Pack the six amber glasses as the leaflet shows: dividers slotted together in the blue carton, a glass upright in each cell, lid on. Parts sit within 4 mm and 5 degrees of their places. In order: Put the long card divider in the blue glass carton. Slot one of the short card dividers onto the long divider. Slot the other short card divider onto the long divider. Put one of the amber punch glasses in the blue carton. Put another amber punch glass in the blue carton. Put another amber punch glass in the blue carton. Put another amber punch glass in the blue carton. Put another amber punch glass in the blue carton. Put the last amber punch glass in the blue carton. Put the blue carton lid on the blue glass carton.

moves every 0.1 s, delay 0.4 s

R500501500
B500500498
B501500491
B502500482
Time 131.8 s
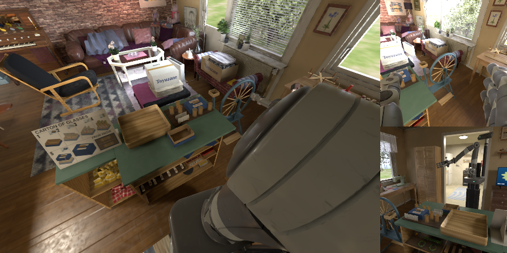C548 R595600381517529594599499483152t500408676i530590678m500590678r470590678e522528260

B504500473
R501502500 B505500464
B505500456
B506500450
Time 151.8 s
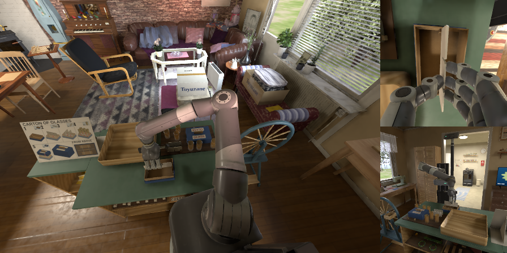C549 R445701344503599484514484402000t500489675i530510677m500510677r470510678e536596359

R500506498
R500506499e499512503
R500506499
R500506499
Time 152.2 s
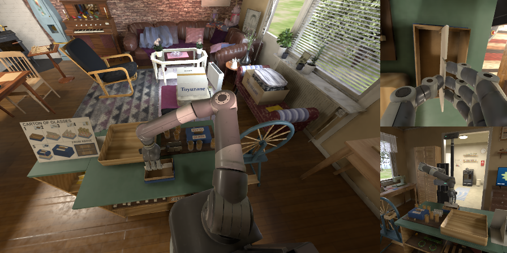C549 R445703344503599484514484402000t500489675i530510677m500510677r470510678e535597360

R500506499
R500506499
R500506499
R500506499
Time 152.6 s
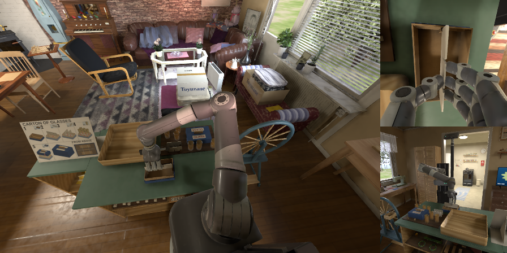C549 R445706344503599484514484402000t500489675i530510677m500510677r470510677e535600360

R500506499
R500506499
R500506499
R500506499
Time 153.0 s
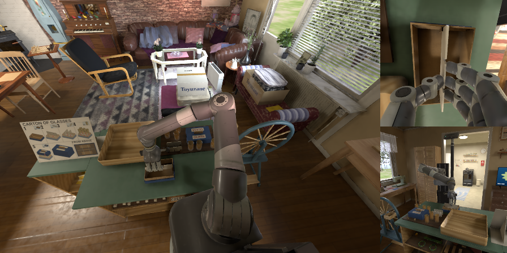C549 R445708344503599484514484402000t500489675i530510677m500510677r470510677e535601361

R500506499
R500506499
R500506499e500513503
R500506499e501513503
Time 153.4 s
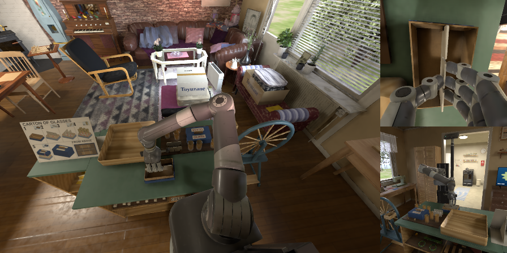C549 R445711344503599484514484402000t500489675i530510677m500510677r470510677e534602361

R501506499e499510502
R501506499e497507501
R500506499
R500505499t500517492i500491497m500491497r500490496
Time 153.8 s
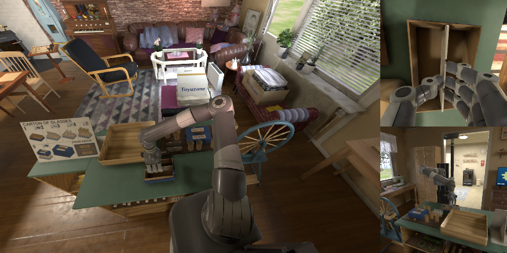C549 R445713344503599484514484402000t500489675i530510677m500510677r470510677e534605362

R500503498
R500502498
hold
hold
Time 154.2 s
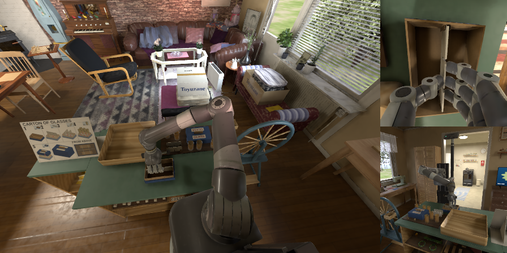C549 R445716344503599484514484402000t500489675i530510677m500510677r470510677e534606362

Rt500510495i500495498m500495498r500494497
R500501499t500502500i500499500m500499500r500499500
Rt500499500i500501500m500501500r500501500
Rt500498500i500503500m500503500r500503500
Rt500497500i500504500m500504500r500504500
Rt500494500i500505500m500505500r500505500
Rt500494500
hold
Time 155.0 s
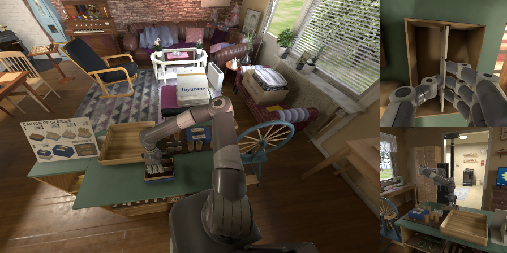C549 R445716344503599484514484402000t500488676i530511678m500511678r470511678e534606362

hold
R500498498
R500493498
R501487500
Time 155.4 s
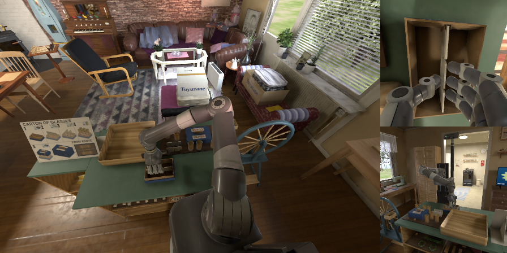C549 R445716344503599484514484402010t500483676i530516678m500516678r470516678e534607362

R501482502
R504483509e506497499
R507487520e510503500
R509492525
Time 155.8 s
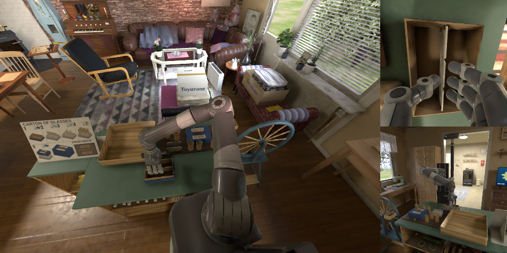C549 R445714344503599484514484402013t500481676i530517678m500517678r470517678e534605362

R509497524
R507499517
R505500511
R502501505
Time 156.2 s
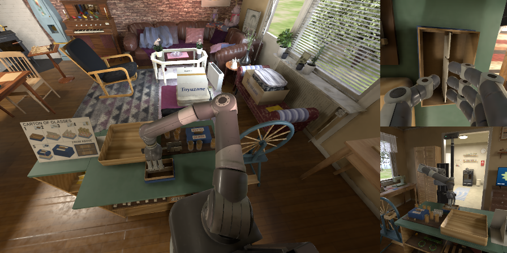C549 R447707349503599484514484402013t500481676i530517678m500517678r470517678e538602361

R501501501
R500501499
hold
hold
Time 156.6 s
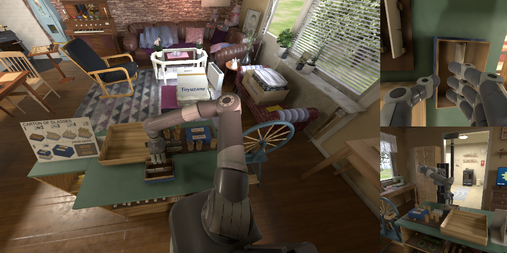C549 R450706358503599484514484402013t500481676i530517678m500517678r470517678e541601360

Rt500495502i500507503m500505502r500507503
Rt500478507i500530506m500524506r500530507
Rt500454507i500563502m500548506r500563502
Rt500437499i500588484m500555500r500588483
Rt500446494i500567480m500550494
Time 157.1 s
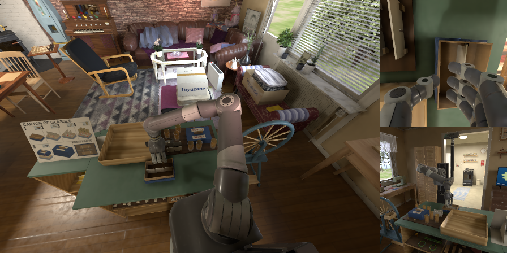C549 R450706359503599484514484402013t500481676i530517678m500517678r470517678e541601360

Rt500467492i500536482
Rt500485495i500514490r500516489
Rt500493497i500510492r500512491
Rt500497498i500513489m500500499r500510492
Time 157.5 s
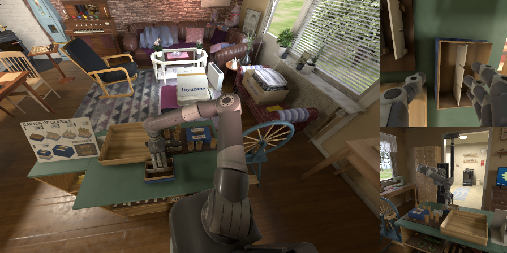C549 R450706358503599484514484402096t500441684i530579682m500560685r470578682e541601360

R500500499t500507499m500491499
R500500500t500511500i500508493m500489500
R501500502t500511500m500489500
R502500504t500509500m500489500
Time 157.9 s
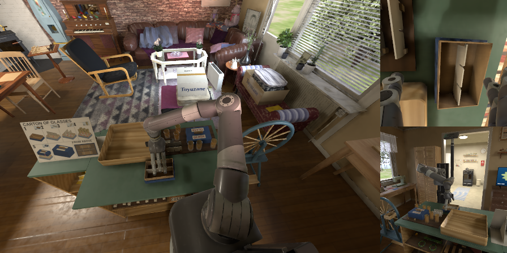C549 R450706358503599484514484402152t500409677i530615665m500590679r470619662e541601360

R503499506t500507499m500489499e499509502
R504499508t500506499m500489499
R504498510500500499500t500506500m500489500
R505497513t500507500m500487500
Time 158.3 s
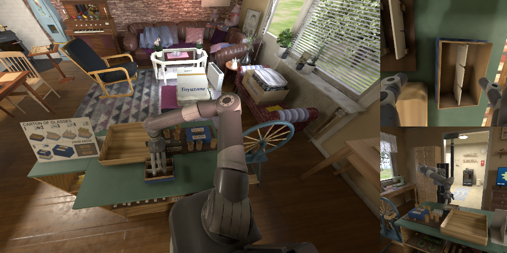C549 R450706359503599484514484402134t500420677i530621660m500577679r470624657e541601360

R505498514500500499500t500508500m500487501
R506498515500500499500t500509499m500488500
R507497517500500498500t500509500m500488500e496507502
R507497518t500509500m500488500
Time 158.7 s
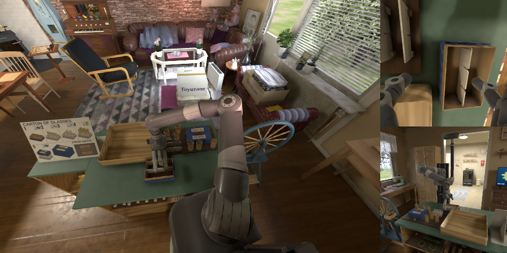C549 R452705363504599484514484402115t500426676i530622660m500564678r470625657e542602360

R506497518500500498500t500510500m500488500
R506497517t500510500m500488500
R506497517500500499500t500510500m500488500
R507497517500500498500t500511500m500488500
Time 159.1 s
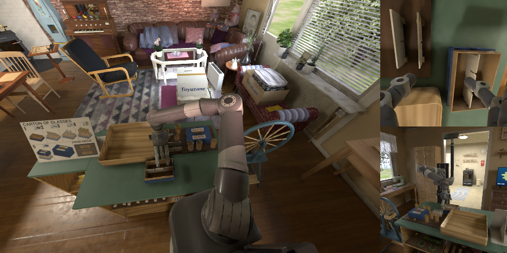C549 R454704371505599484514483402090t500436676i530622660m500549678r470625657e543602360

R507498517t500512500m500488500e492508503
R506499517500500499500t500512500m500487500e494510503
R506500516500500499500t500512500m500494500e493510503
R505501515500500498500t500512500m500495500e490509503
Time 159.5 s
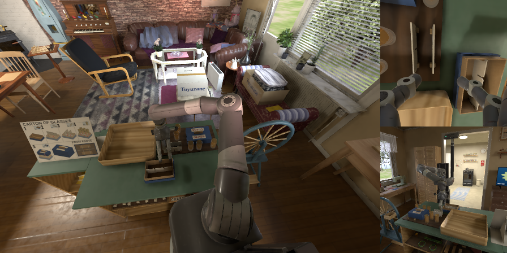C549 R457702379507598483514482403065t500446676i530622660m500534678r470625657e542602360

R505502512t500512500
R504504510t500513500
R504506508t500513500
R503507506t500502499m500495498r500500501
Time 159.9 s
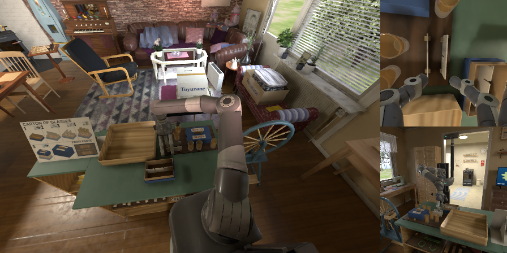C549 R460701387509598482513481403038t500460676i530622660m500521678r470625657e541603361

R501507504t500507497i500499500m500486495r500495504
R500506501t500503499i500503497m500498499r500499501
R500506499t500508498i500501499m500494498r500498501
R501505499t500501502i500506495m500508503r500505495
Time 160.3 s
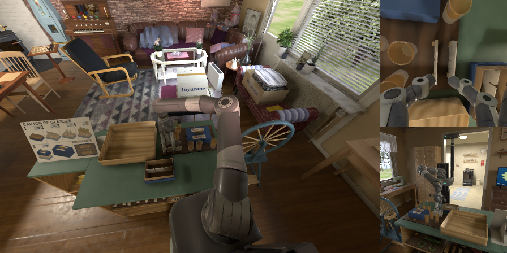C549 R462703393511598482513481403022t500474676i530622660m500519678r470625657e540605361

R500504499t500500501i500505496m500501501r500505496
R500503499m500507502r500508493
R500502498i500502498m500504501r500505496
Rr500503497
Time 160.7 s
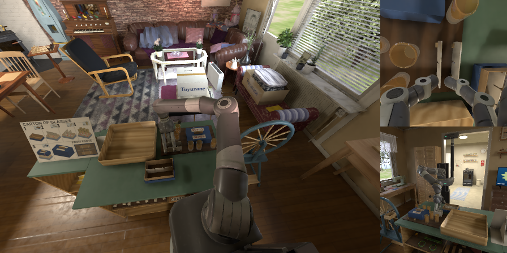C549 R462705394511598482513481403009t500479674i530619662m500511676r470620662e540607362

Ri500501499
hold
hold
R500504499
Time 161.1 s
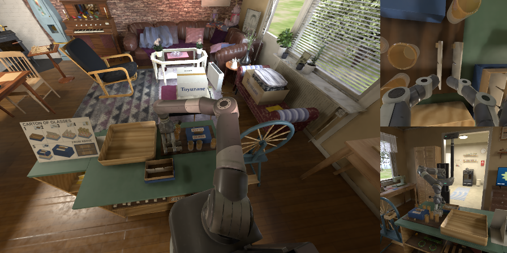C549 R462707394511598482513481403014t500479675i530624658m500517678r470624658e540607362

R500510499
R499514499e493516503
R499515500e493518503
R500513499e492516503
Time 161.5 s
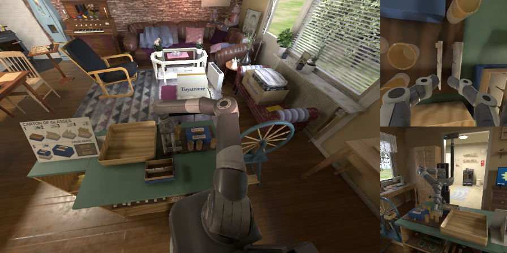C549 R462707394511598483513481403015t500479675i530624657m500518678r470625657e540607362

R500510498
R500505498
hold
hold
